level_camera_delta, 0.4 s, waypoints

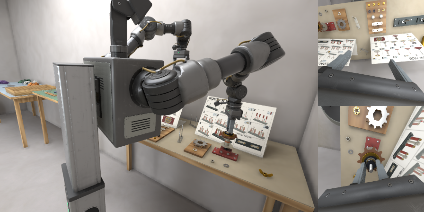R 399 330 780, 0 100 0, 16 0 99, 29. L 150 35 1122, 0 100 0, -59 0 81, 110. Base. Camera 488, 1 27 96, 100 -5 0

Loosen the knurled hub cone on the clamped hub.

R500500500500506500504 L500500500 B500500500
